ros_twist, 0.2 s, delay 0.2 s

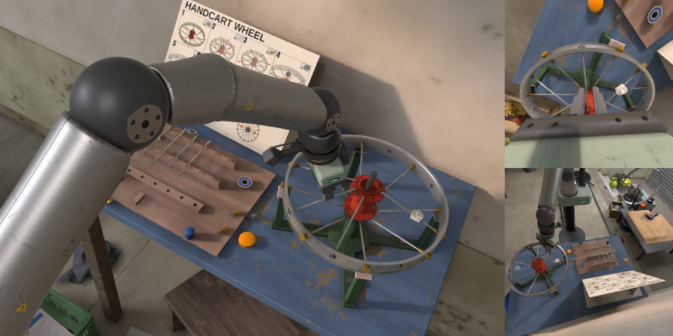R 669 -221 174, 20 -19 -96, 70 71 0, 14. Camera 37 -334 916, 61 26 -75, 48 -87 9

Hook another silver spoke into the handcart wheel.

twist: {linear: {x: 0.030, y: 0.235, z: -0.010}, angular: {x: 0.06, y: 0.25, z: 0.55}}
gripper: {position: 0.014}
